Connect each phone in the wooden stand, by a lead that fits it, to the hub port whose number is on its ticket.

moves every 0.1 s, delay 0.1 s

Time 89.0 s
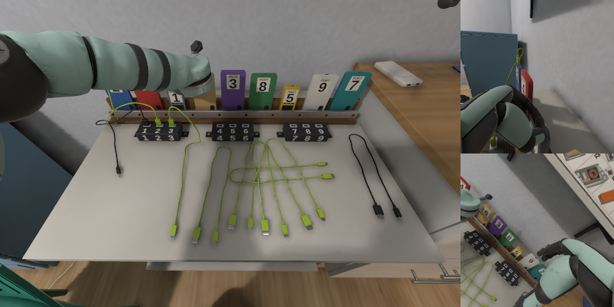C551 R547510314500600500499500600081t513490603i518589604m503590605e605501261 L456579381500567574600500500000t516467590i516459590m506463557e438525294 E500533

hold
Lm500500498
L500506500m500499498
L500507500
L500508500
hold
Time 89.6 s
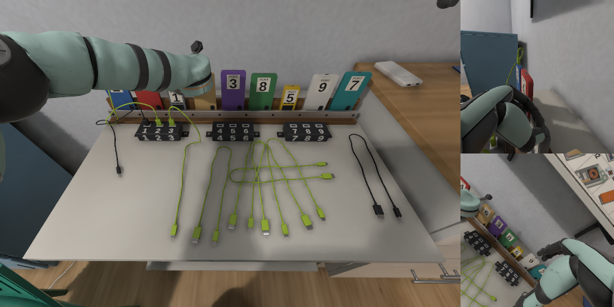C551 R547510314500600500499500600081t513490603i518589604m503590605e605501261 L456579381500567574600500500000t517466590i517459590m506462553e438525294 E500533

hold
hold
L500509500t501484490
hold
L500508500
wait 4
L500501500t500486491i502512491
L500502500t499496497i500501497m499501504
L500503500t498509500i499488501m499500505
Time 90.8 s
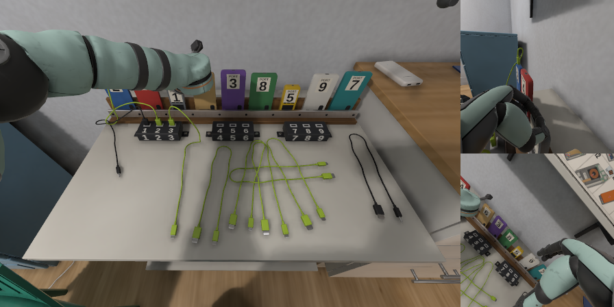C551 R547510314500600500499500600081t513490603i518589604m503590605e605501261 L456578381500567574600500500000t517466590i517459590m506462553e438524293 E500533

L500502498t498513502i498484502m500502507
L499499488499500499500t497513503i497483503m500500502
L498497477497499499500t497512503i497485502m500500504
L498494467490498496500t497509501i498490502
L498489460483496493500t499502500i500499501
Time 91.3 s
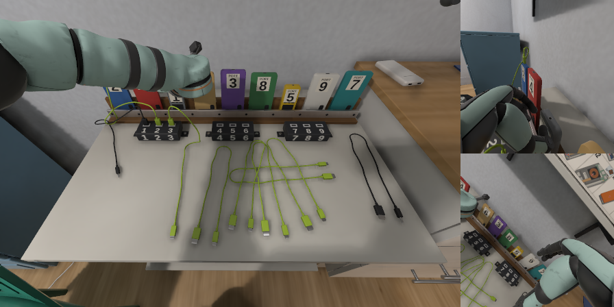C551 R547510313500600500499500600081t513490603i518589604m503590605e605501260 L456578373501570571600499500016t514480591i514439591m505464560e436521291 E500533

L497489457479495492500t500498499i500503500
L494492457476494492500
L488499460475494493500
L481506465475493493500i500501500
L474512468475493493500
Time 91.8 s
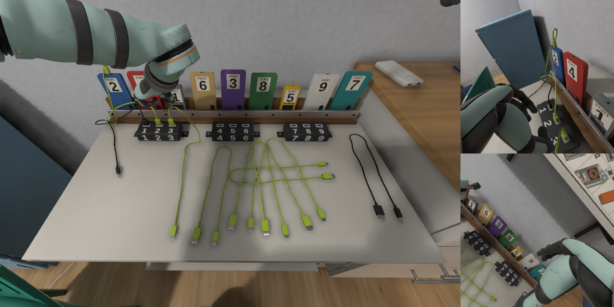C551 R547510314500600500499500600081t513490603i518589604m503590605e605501260 L452576351507592539598487514015t514480590i514441592m505463562e426510286 E500533

L470516470475493494500
L468519472475493495500
L468521473475492496500
L469522474475492497500
L470524475475493498500
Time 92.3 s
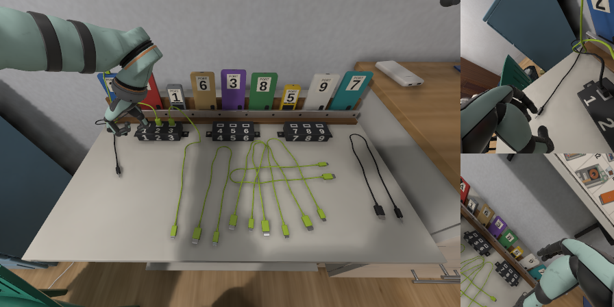C551 R547510314500600500499500600081t513490603i518589604m503590605e606501260 L436587334514599495594488533014t514480590i514441592m505463562e417514284 E500533

L472524477477494498500
L475522479481495499500
L481519483488496500500
L488515488494498500500
L493508493
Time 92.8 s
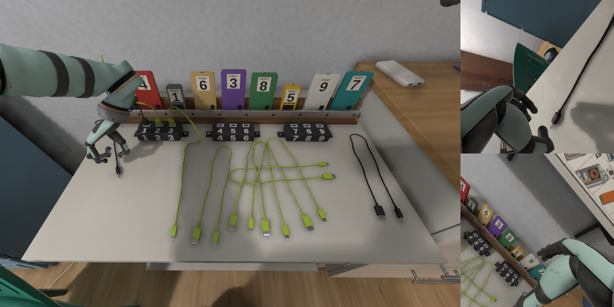C551 R547510313500600500499500600081t513490603i518589604m503590605e606501260 L424599323519591464590499545014t514480590i514441592m505463562e415522287 E500533

L498502497
hold
hold
hold
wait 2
L501499499
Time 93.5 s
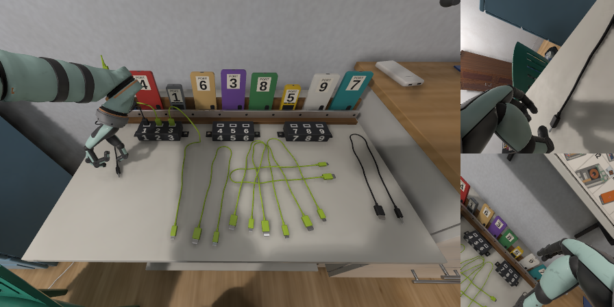C551 R547510314500600500499500600081t513490603i518589604m503590605e606501260 L423601322519591463590500544014t514480590i514441592m505463562e414524287 E500533

hold
hold
hold
L499508497500498500500t500499500i500501500
L499517496500497501500t501497500i501504499
L499518498t500499500i500502500
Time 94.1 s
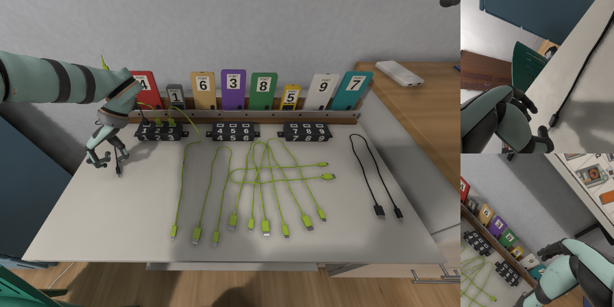C551 R547510314500600500499500600081t513490603i518589604m503590605e606501260 L423603322519591463589500546014t514479590i514442592m505463562e414525287 E500533

L499513499500499500500t500499499i500502499
L500506498t501495498i501505498m500500498
Lt500501500i500501500m500500501
Lt500497499i500504499m500500499
Lt500501501i499498501m500500501
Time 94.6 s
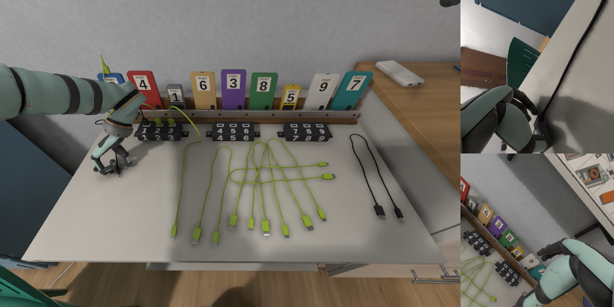C551 R547510313500600500499500600081t513490603i518589604m503590605e606501260 L423609321519591464588501547008t514476589i515447590m505464561e414529288 E500533

Lt500499501i500501501
Lt500497501i500503501
hold
Lt500496500i500504500
Li500504500
Lt500498500i500504500
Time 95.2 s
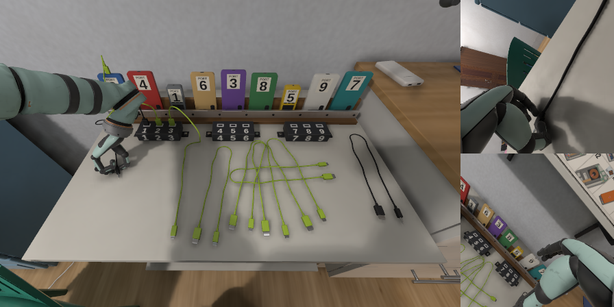C551 R547510314500600500499500600081t513490603i518589604m503590605e606501260 L423609321519591464588501547003t514473590i515449591m505464562e414529289 E500533

Lt500497500i500504500
Lt500501500i500500501
Lt501495497i501505497m500500499
Lt502489493i502511493m500500497
L500497499501500500500t502484490i503514490
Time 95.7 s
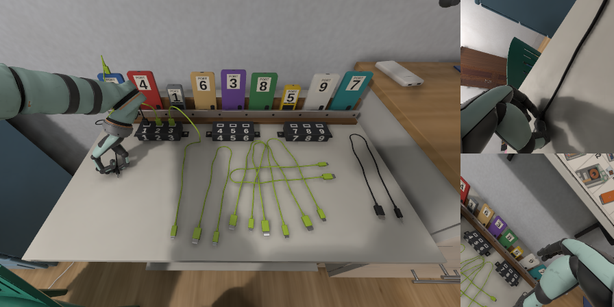C551 R547510314500600500499500600081t513490603i518589604m503590605e606501260 L423609321519591464588501547000t514471590i515452591m505464562e414529289 E500533

L500486499504500501500t502487493i502513492m500500497
L502473500507500503500t501488494i500512493m500500497
L507464503514501507500t502493496i501508495
L513459508521501510500t502495497i501506496m500500497
L517458512523501512500t501495497
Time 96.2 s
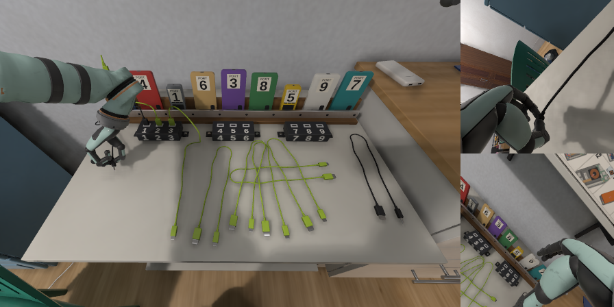C551 R547510313500600500499500600081t513490603i518589604m503590605e606501260 L424599322514596476588499547000t514470590i516453591m505464557e412521285 E500533

L519459514524501512500i500505497m500500498
L520460515524501512500m500500498
L520461515524501512500t501492497i501507497m500499498
L521464516524501512500
L523467518524501512500
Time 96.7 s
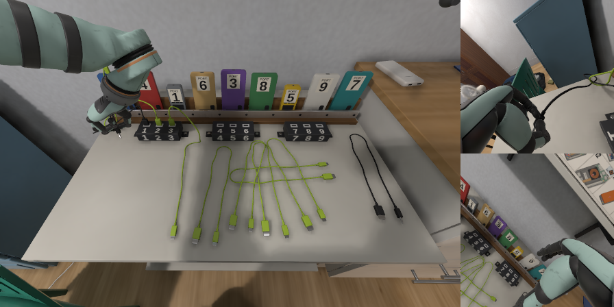C551 R547510314500600500499500600081t513490603i518589604m503590605e606501260 L433577332491597521590499544000t515471590i516453591m505463554e417506280 E500533

L525473522523504511500e526495505
L528480525522507509500t501491496i502509495
L528486527521513506500t501489495i502510494
L527489529520518505500t501488493i502512492
L523494531519519505500t501486492i501513491
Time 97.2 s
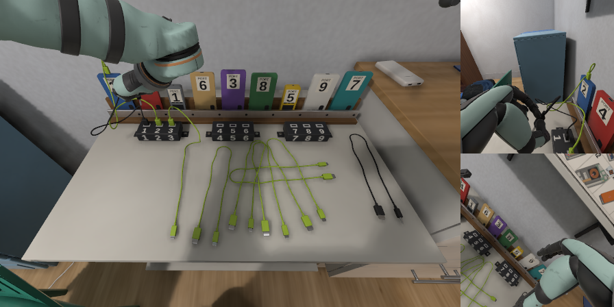C551 R547510314500600500499500600081t513490603i518589604m503590605e605501260 L447564347480576561594498533000t515470590i517453591m505463553e429502282 E500533

L518500533519518505500t502485491i502515490
L509508534519516506500t503484490i503515489
L503515532517513506500
L500516524511509504500
L499514515505504502500
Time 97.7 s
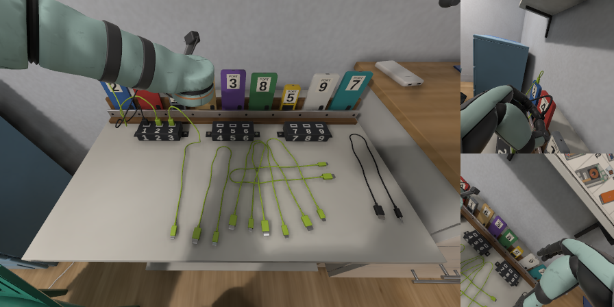C551 R547510314500600500499500600081t513490603i518589604m503590605e605501260 L456565367496549587600502503000t515470590i515453591m505463553e434510287 E500533

L498508507
L498502501t502486492i503514491
Lt501490495i502510494m500499499
Lt501493497i502507496
Li501507496
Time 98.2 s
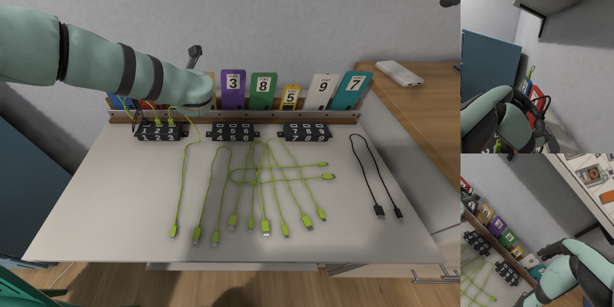C551 R547510313500600500499500600081t513490603i518589604m503590605e606501260 L457569371498545589600504500000t515470590i516453591m505463553e435514289 E500533

hold
L499499499
L498499499
hold
hold
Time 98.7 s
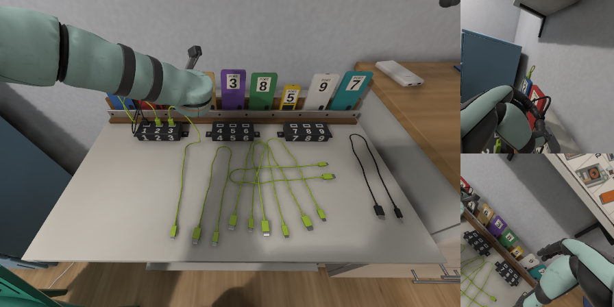C551 R547510314500600500499500600081t513490603i518589604m503590605e606501260 L456569371498545589600504500000t515470590i516453591m505462552e435514289 E500533

hold
L500499509504501499500t501494497
L500500519507501499500i501506497
L500502519508500499500
L500503515507500499500t501493497i501507496
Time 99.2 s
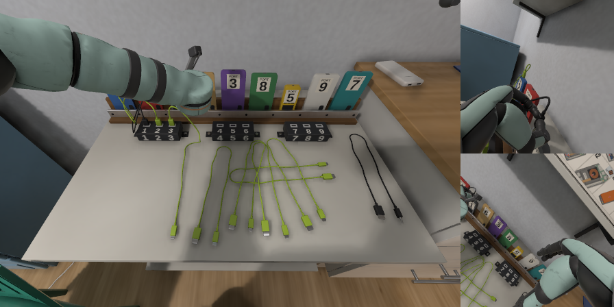C551 R547510314500600500499500600081t513490603i518589604m503590605e606501260 L456570377499539592600503499000t515470590i516453591m505462552e436517290 E500533

L499502508504500499500t501492496
Lt501494497i501506496
Lt501496498i501504498
hold
hold
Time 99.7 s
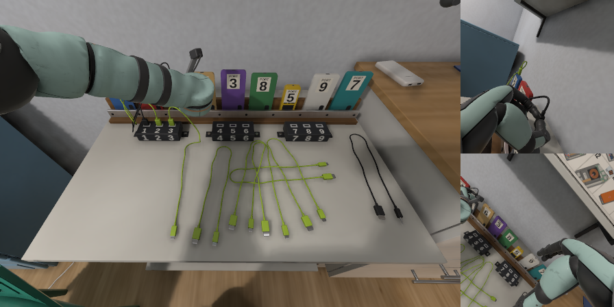C551 R547510313500600500499500600081t513490603i518589604m503590605e606501260 L456570380500535594600502500000t515470590i516453591m505462552e438521292 E500533

Lt500496498
L499500498
L499501498
L499501499
L500501499
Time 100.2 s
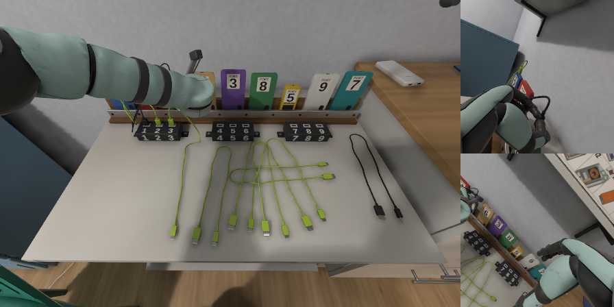C551 R547510314500600500499500600081t513490603i518589604m503590605e606501260 L456571380500535594600502500001t515471590i516453591m505462552e438522292 E500533

L500502499
L499502499
L499501500
hold
hold
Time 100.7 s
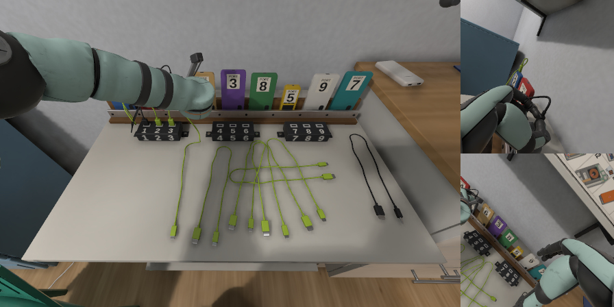C551 R547510314500600500499500600081t513490603i518589604m503590605e606501260 L456573381500535594600502500001t515471590i516453591m505462552e438523292 E500533

Lt501495498i501505497m500501501
L499502499t501493497i501507496
L499506499
L499508499t500491496i501509495
L499509499t500489494i502510493
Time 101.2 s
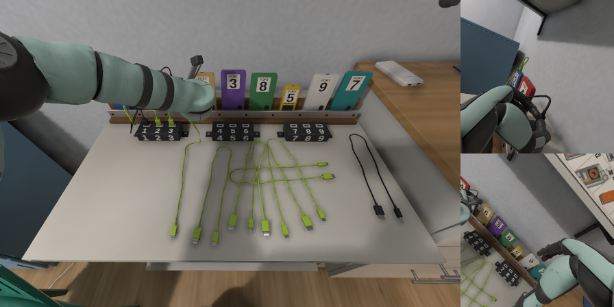C551 R547510314500600500499500600081t513490603i518589604m503590605e606501260 L456575381499535594600502500000t516471590i516453591m505463553e438524293 E500533

L500508499t500487493i503512492
L500506500t500485492i503513491
Lt500484491i503514491
L500504500t500483490i503515490
L500505500
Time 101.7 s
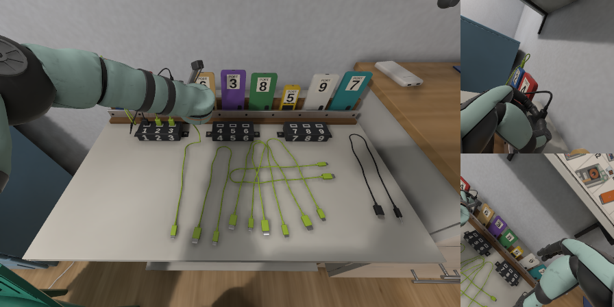C551 R547510314500600500499500600081t513490603i518589604m503590605e605501261 L456577381499535594600502500000t517471590i516453591m505463553e439526294 E500533

L500506500
L500505500
L500504500
L500505500
L500506500
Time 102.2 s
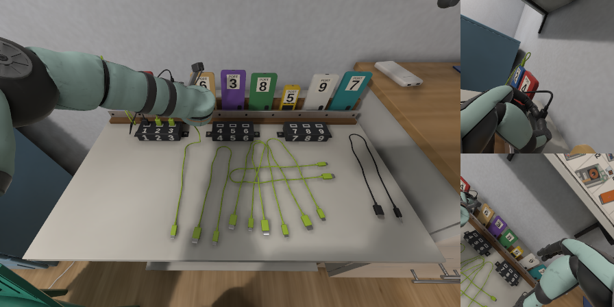C551 R547510314500600500499500600081t513490603i518589604m503590605e605501261 L456578381499535594600502500000t517470590i516453591m505463553e439527294 E500533

L500507500
hold
L499507500
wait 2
Rm500499500 L500507500
Ri498500500m500487500
Ri497500500m500460488
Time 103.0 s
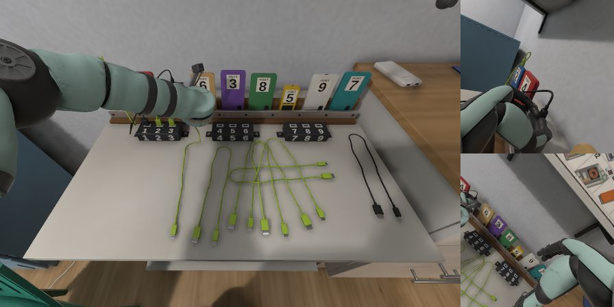C551 R547510314500600500499500600081t513490603i518589604m503589605e605501261 L456578381499534594600502500000t518470590i516453591m505463553e439527295 E500533

Ri496500500m501454471
Ri497500500m502466461
Rm502485470
Rm501496485
hold
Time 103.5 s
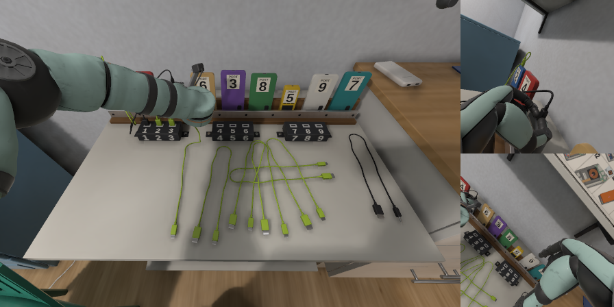C551 R547510314500600500499500600061t513490603i513589604m505537565e605501261 L456578381499534594600502500000t518470590i516453591m505463553e439527295 E500533

hold
Rt500505501i500495501 L499505500t499491496i501508496
Rt500509500i499490499 L499503500t501500500i500501500e504500500
Rt500511495i499488493 L500502500t500501500i500499500
Rt500513489i500487487 L500501498t499502500i499498500
Rt500511488i501490489 L499499488t499503500i499497500
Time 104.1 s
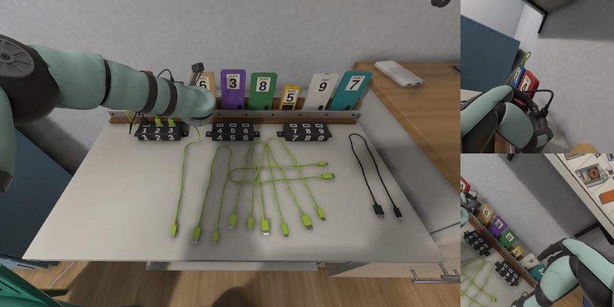C551 R547510314500600500499500600046t513499603i512577603m505537563e605501261 L456578381500535594600502500001t519471590i517453591m505463553e440526294 E500533

Rt500511491i501490494 L499495474498500499500t499503500i499497500e498480494
Rt501511495i501490498 L499491461491500499500t498508500i499489500m500501503e493470490
Rt501509498i500495499 L498486453485500500500t497507500i498491501m500500505e484468486
Rt500504500i500495500 L496485450481500500500m500500505
R498501499500501500500t500501500 L491486451478499500500t498501500m500500505
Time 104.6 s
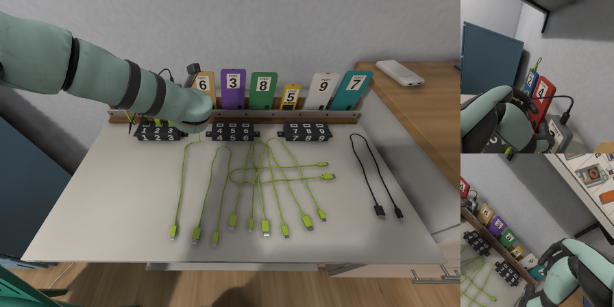C551 R547510313500600500499500600022t514515591i514562592m505537563e605501260 L456576367500543590600502499010t517477590i516445591m505463555e435513288 E500533

R492513496497509500500 L483485454477499500500m500500504
R485528492494517500500t500501500 L476484456477499499500t499500500m500500503e464480478
R479536490493522500500t500500499i500498499 L471484458478499499500m500500502
R477541488492525500500t500503499i501496498m500500498 L469484459478499500500
R477543488491526499500t500502500i500501500m500500499 L469484460478500500500e465491473
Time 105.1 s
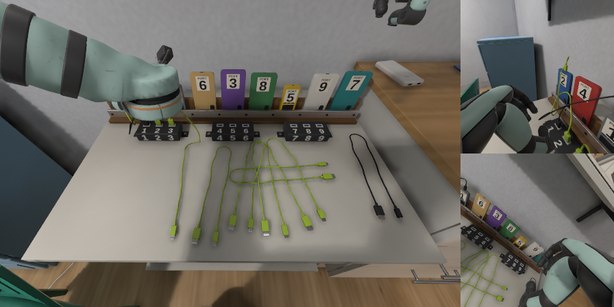C551 R541521311499600493522507597017t514518590i514558592m505537563e602501264 L446569339500577564600500499015t514480590i514441592m505463562e418498275 E500533

R478543488491526498500 L470484460478499500500e462500475
R478543488490526497500m500500501 L470484460478499500500e463506477
R478543489490526496500e468507525 L470484460478499500500e466509477
R478543488490526496500e466507523 L470484461478499500500e470509478
R479543487490526495500e467513523 L471486462479500500500e475509479
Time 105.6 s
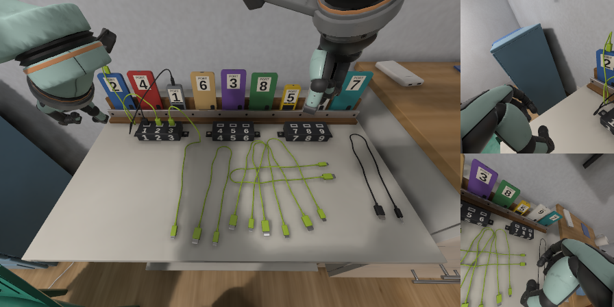C551 R529545304496597477567520572015t514520590i514559592m505537562e587502276 L430561316501596529600499499015t514480590i514441592m505463562e398497260 E500533

R480543488490525494500e467521525 L476487467482500500500e482505481
R480544489490524494500e467526524 L482490474485499501500e489504488
R480544489490524493500e468529521 L490493485491499501500e495502495
R480544489490524492500e468532519
R481544488490524491500e470537517
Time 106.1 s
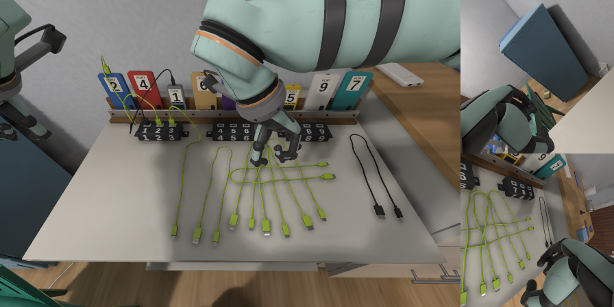C551 R517570297493592461594519528015t514520590i514559592m505537562e569513289 L418556301501600500600499500015t514480590i514441592m505463562e388501250 E500533

R481543488490524491500e472543515
R481541488490522491500e473538510
R481538488491519492500
R483530489495512495500
R487520491498505498500
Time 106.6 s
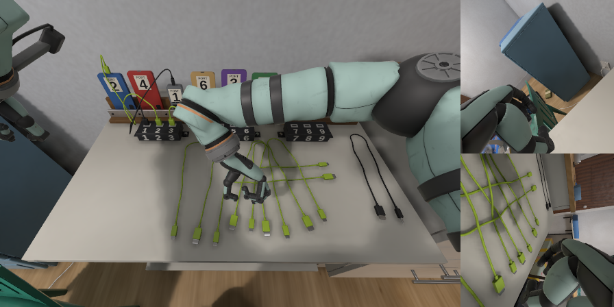C551 R507592291490585448599504487015t514520590i514559592m505537562e553534295 L418556300501600500600499500015t514480590i514441592m505463562e388501250 E500533

R493510495
hold
R501499499
hold
hold
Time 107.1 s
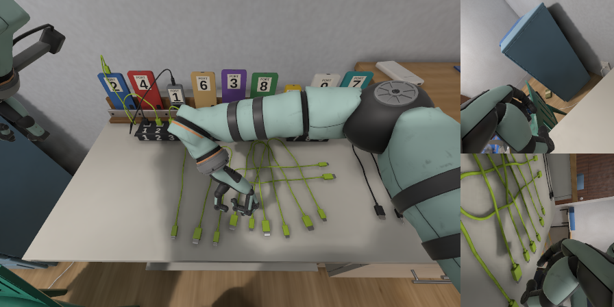C551 R502600288489584446598500479015t514520590i514559592m505537562e549540296 L418556300501600500600499500015t514480590i514441592m505463562e388501250 E500533

hold
R502498499
R502497498 L502498498
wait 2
L501498499
hold
R501505499500501500500
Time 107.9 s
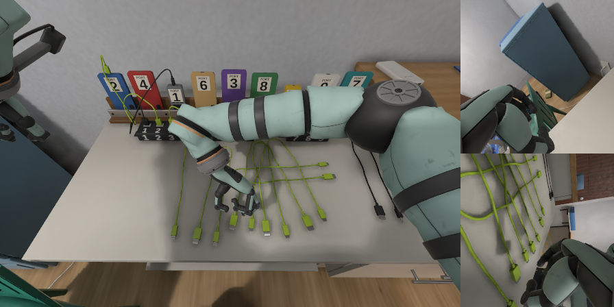C551 R502599288489584446598500479015t514520590i514559592m505537562e550539296 L419556300501600500600499500015t514480590i514441592m505463562e388501250 E500533

R502516498500502500500
R502521497501502500500
R501518498
R501512499
hold
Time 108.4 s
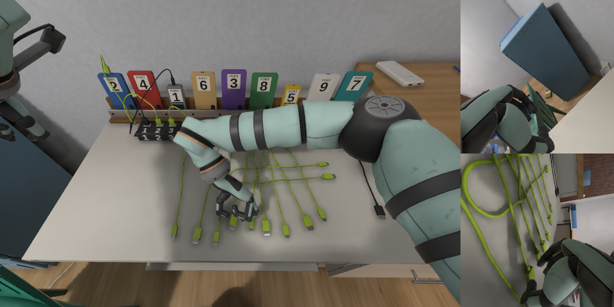C551 R502607288488584447597500477015t514520590i514559592m505537562e550545296 L419556300501600500600499500015t514480590i514441592m505463562e388500250 E500533

hold
hold
Ri500499500
Rt501505500i501495500
hold
hold
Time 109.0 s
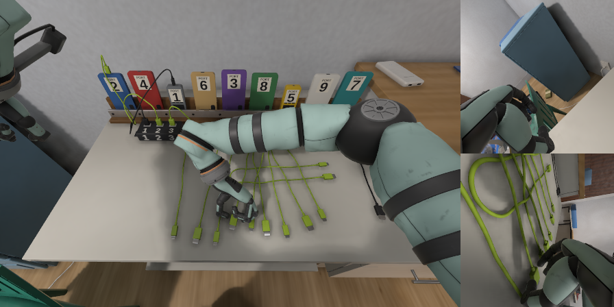C551 R502608288488584447597499477014t514521590i514558591m505537562e549546296 L419556300501600500600499500015t514480590i514441592m505463562e388501251 E500533

Ri500496500
Ri500496501
Rt500501500i500496501
Rt500499500i500499500
Rt501504498i501496498m500500498
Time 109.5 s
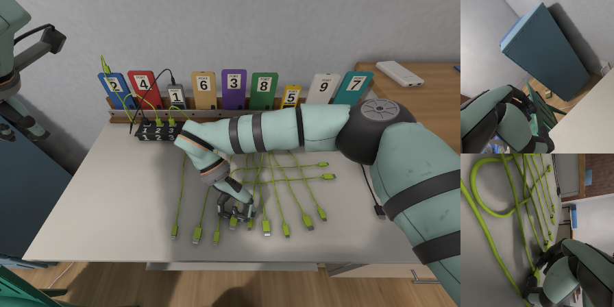C551 R502609288488584447597499477006t514525591i515551592m505537562e550546296 L419556300501600500600499500015t514480590i514441592m505463562e388501250 E500533

Rt501508496i502493496m500500497
Rt501509495i502492495
R501493498501499502500t501507497i501493496m500500497
R501482498504497504500t501508497i501492496
R503474502510494506500t500505498i500495497m500500497
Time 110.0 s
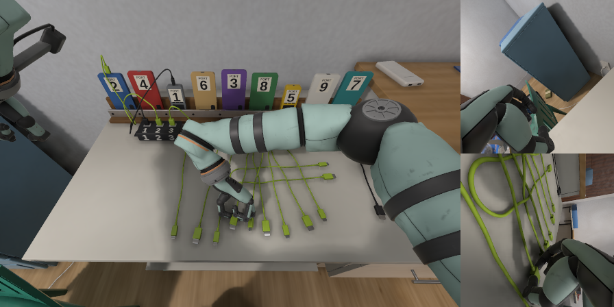C551 R502608288487584448597501477005t515526590i516551591m505537559e550546296 L419556300501600500600499500015t514480590i514441592m505463562e388500250 E500533

R506474508515489509500t501506497i501494497
R509476513518486511500t500507497i501493496m500500497
R510478517520486510500t501508497e524479497
R510479519520485509500i501492496m500500498e522481496
R511480520520484508500t501509497m500500498
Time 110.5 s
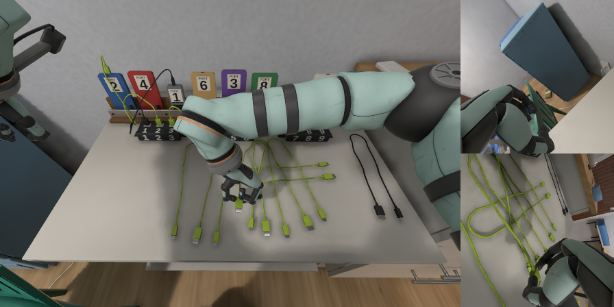C551 R505595294480594471598521501005t515526590i515550591m505537555e561534296 L419556300501600500600499500015t514480590i514441592m505463562e388501250 E500533

R511481521521484507500t500508497i501492497m500501498
R511483522522485506500t500507498i501493498
R512486523522485505500t500504499i501495498
R512488524522485503500t501505498
R512490524522485502500
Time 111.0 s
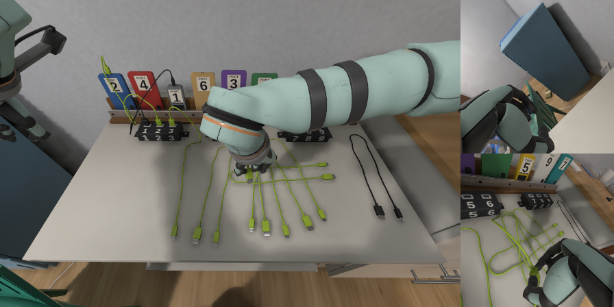C551 R510587308472596502588525540005t514526590i515550592m505538553e573524292 L418556300501600500600499500015t514480590i514441592m505463562e388501251 E500533

R512492525523485502500i501495497
R512494526523488500500t500507497i501494496
R511495526521493499500t500508497i501493496
R510496526518503498500t501509496i502492496e493490499
R509498526514516498500t501510495i502491495e472481502
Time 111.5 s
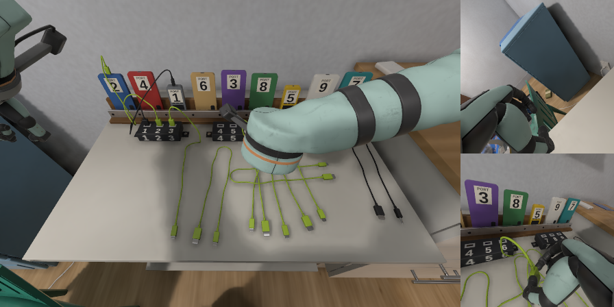C551 R516583324466588533575504566005t515526590i515550591m505538553e583521288 L418556300501600500600499500015t514480590i514441592m505463562e388501251 E500533

R505499526513523500500i502490495e457480503
R501502525513525501500t501511495e450486504
R498507523514525502500e448496505
R494510523515524504500e444507505
R491513521516522505500e448515504
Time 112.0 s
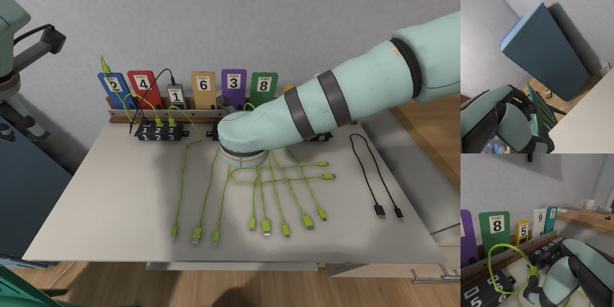C551 R519583338482577561592491537005t514526590i516550591m505538553e561513289 L419556300501600500600499500015t514480590i514441592m505463562e388500251 E500533

R489515519515519506500
R489515516512514505500
R491515513508509503500
R494511508504504502500
R497504502
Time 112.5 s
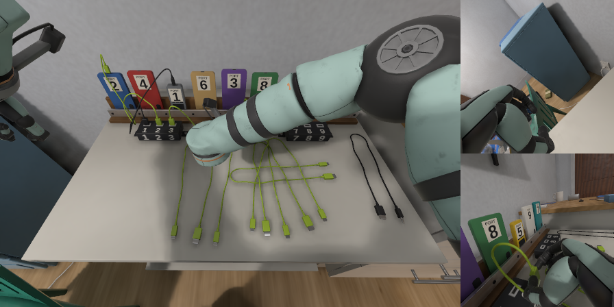C551 R513591350502558582600495501005t514526590i516550592m505538553e541524291 L419555300501600500600499500015t514480590i514441592m505463562e388500250 E500533

Rt502509497i501490495
Rt502506498i500493496
R501499499t502505498i500494497
Rt501505498
Ri501495497
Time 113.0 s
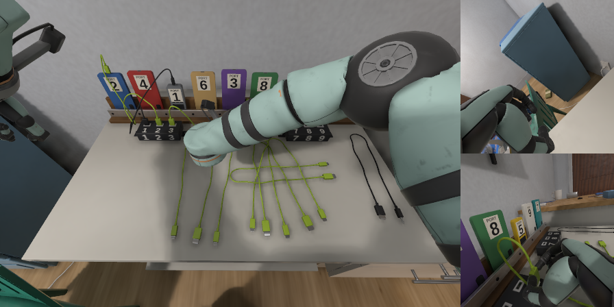C551 R512593351502557582600496501006t515526591i515550592m505538553e540526292 L419555300501600500600499500015t514480590i514441592m505463562e388500250 E500533

hold
R501498504502500501500
R500499514504501501500
R500501519505501501500e491512500
R501502518505500501500t500506498i501494497e491511500
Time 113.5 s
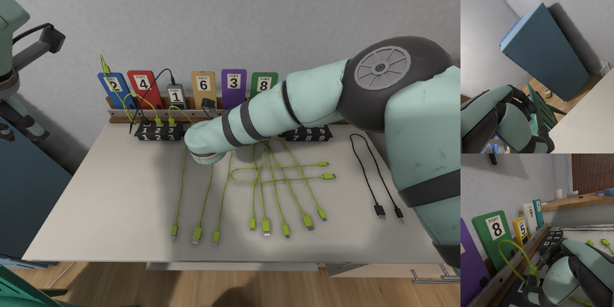C551 R512593355502555584600497500006t516526591i515550591m505538553e539528292 L419555300501600500600499500015t514480590i514441592m505463562e388500250 E500533

R501501512504500501500t500507498i501493497
R501500505t500508497i501492496
R501498500t500505498i501495497
hold
hold
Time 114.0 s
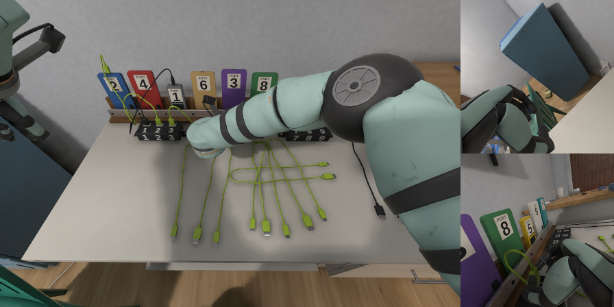C551 R512594361502550586600498499005t515526591i515550592m505538553e537530292 L419555300501600500600499500015t514480590i514441592m505463562e388500250 E500533

hold
R501499499
R502500499501500499500
R502501499
R501502499
R501502499
